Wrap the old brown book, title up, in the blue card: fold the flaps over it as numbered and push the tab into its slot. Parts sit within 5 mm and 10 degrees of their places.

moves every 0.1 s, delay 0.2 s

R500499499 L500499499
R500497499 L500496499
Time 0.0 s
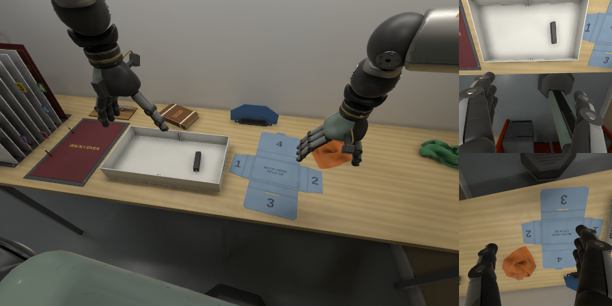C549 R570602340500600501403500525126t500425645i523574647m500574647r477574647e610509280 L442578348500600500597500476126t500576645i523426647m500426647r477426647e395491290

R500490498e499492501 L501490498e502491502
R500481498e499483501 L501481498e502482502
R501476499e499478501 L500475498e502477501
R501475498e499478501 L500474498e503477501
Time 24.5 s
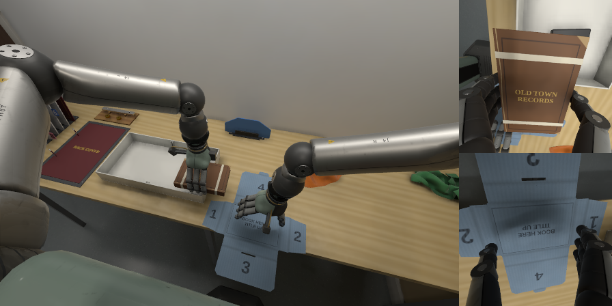C549 R529654319480598506405479524126t500424645i523574646m500574646r477574647e606547295 L480642350500600501519500598106t500563645i523439647m500439647r477439647e416541331

R525476486508504525500 L527503476e525504507
R527478484508505526500 L527503476500501500500e528504507
R531479483509505527500 L529504475e533505506
R537480480510505529500 L532505473500501500500e536508505
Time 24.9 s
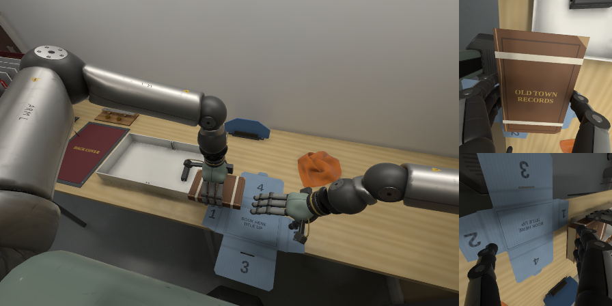C549 R538642314446582520422443524126t500425645i523574647m500574647r477574647e635551264 L492644339500600500520500598106t500563645i523439647m500439647r477439647e425543335

R542482476510505532500 L534508470e537509505
R536486480509504526500 L535510470500501499500e542510502
R518494490 L534514471500502499500
R503499498501501503500 L530521474
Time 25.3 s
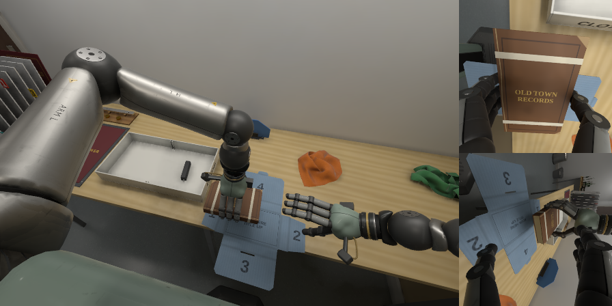C549 R553631307419548534456412518126t500425645i523574647m500574647r477574647e646557225 L506647328500600500521500598106t500563645i523439647m500439647r477439647e441545338

L524529480
L515526485
L505511492
hold
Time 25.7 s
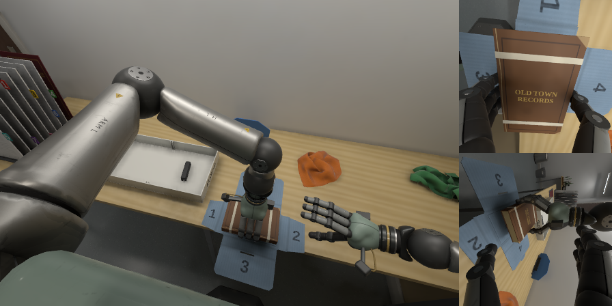C549 R558630304415537538466407515126t500424645i523574647m500574647r477574647e646557218 L520657317500600500523500597106t500563645i523439647m500439647r477439647e458554337

hold
L499498500
hold
R499500500
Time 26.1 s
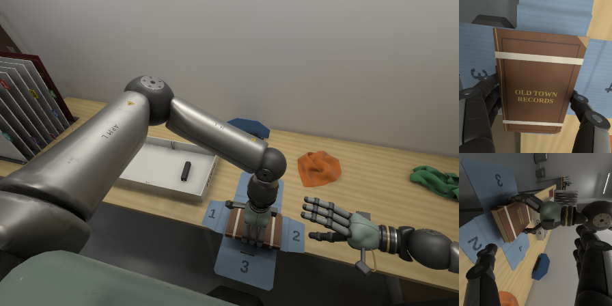C549 R558630304415537538466407515126t500424645i523574647m500574647r477574647e646557218 L522661315500600500523500597106t500563645i523439647m500439647r477439647e460557337

R497500500 L498499501
L497499501
R498499500
hold
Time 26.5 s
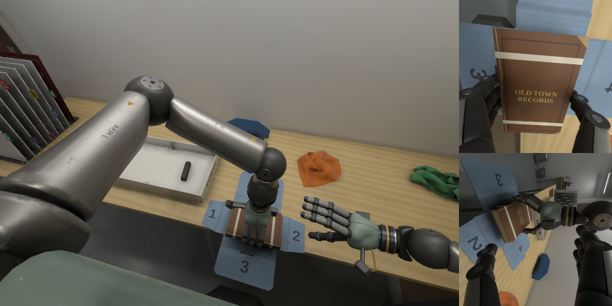C549 R558630304415537538466407515126t500424645i523574647m500574647r477574647e646558219 L522661315500600500523500597106t500563645i523439647m500439647r477439647e460557337

hold
R501504521496498490500
R503508543492497479500
R501510553491496475500
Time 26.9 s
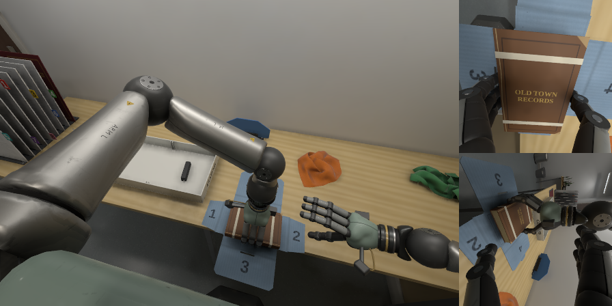C549 R558630305415537538466407515126t500424645i523574647m500574647r477574647e646558219 L522661315500600500523500597106t500563645i523439647m500439647r477439647e460557337

R499512552491496474500e486484576
R495513549492497475500e477479579
R490513548492497475500
R485516545492497475500
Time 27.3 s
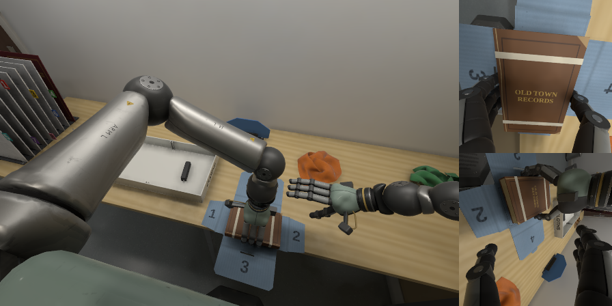C549 R559636325431567527437426523126t500424645i523574647m500574647r477574647e643553245 L521661315500600500523500597106t500563645i523439647m500439647r477439647e460557337

R480519544492497474500
R476522541492497474500
R472523538492497475500e419510566
R470524530493497477500e417526551
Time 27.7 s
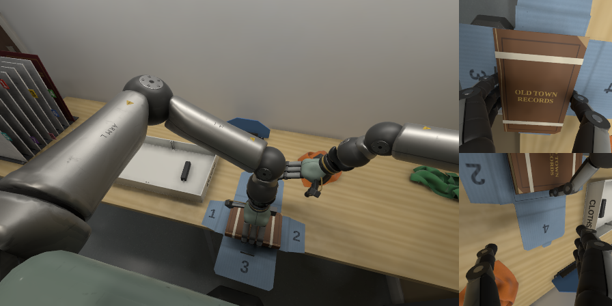C549 R554644346460591514414458527126t500424645i523574647m500574647r477574647e623545281 L522661315500600500523500597106t500563645i523439647m500439647r477439647e460556337

R470526523493497480500e413528541
R471530518495498486500e420528526
R473537514498499493500
R482535508
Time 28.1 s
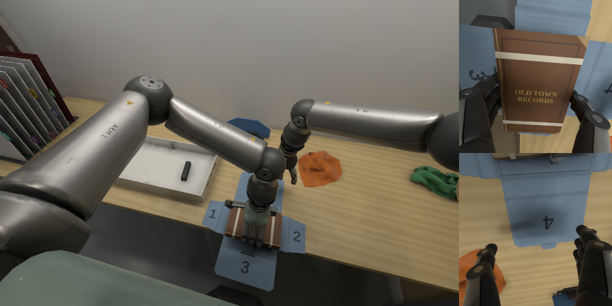C549 R544655360493600502404493527126t500424645i523574647m500574647r477574647e588552303 L522661315500600500523500597106t500563645i523439647m500439647r477439647e460556336

R493524502
R499511498
R500504496
R498504494500499500500
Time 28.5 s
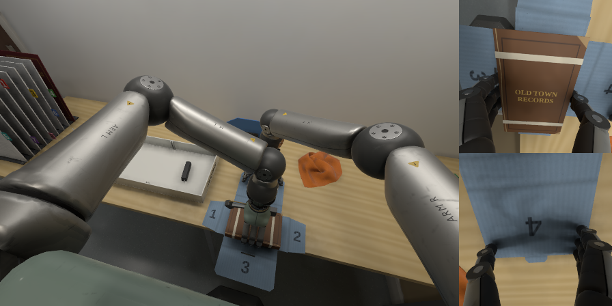C549 R536668364499600499403500526126t500424644i523574646m500574646r477574646e570563307 L522661315500600500523500597106t500563645i523439647m500439647r477439647e461557336

R496504491t500500501
R495504488500498500500
R496504488t500501501
R497504490t500502501
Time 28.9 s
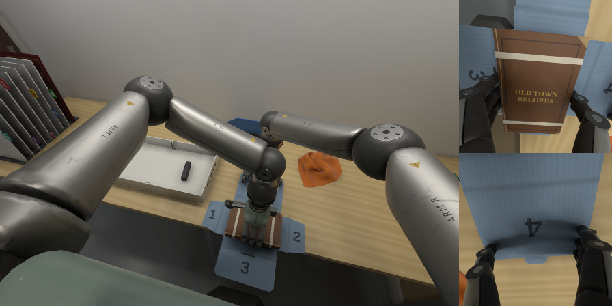C549 R535669364499600501403499525126t500423644i523574646m500574646r477574646e571563307 L522661315500600500523500597106t500563645i523439647m500439647r477439647e460557336

R498504492499499500500
hold
Rt500502501
hold
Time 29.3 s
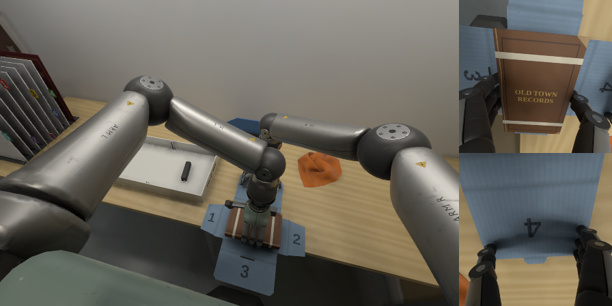C549 R534668362499600501403499524126t500423645i523574646m500574646r477574646e572562307 L522661315500600500523500597106t500563645i523439647m500439647r477439647e460557337

Rt500503501m500499500r500499500 L500502501500500501500
Ri500499500 L500508503500501501500
Ri500499501m500499501r500499501 L500510503
Rm500499501r500499501 L500508501
Rt500503501 L499505499
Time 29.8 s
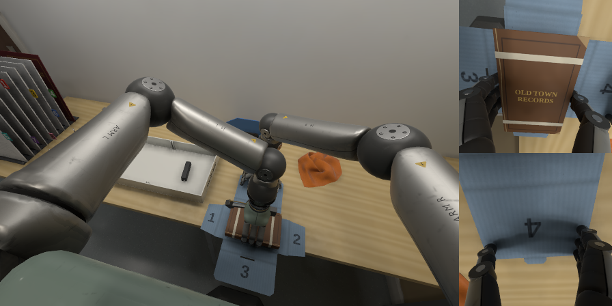C549 R534669362499600501403499524126t500423645i523574646m500574646r477574646e572562307 L522664316499600500524500597106t500563645i523439647m500439647r477439647e461558336

Ri500498501 L499503499
hold
Rt500504502m500498501
hold
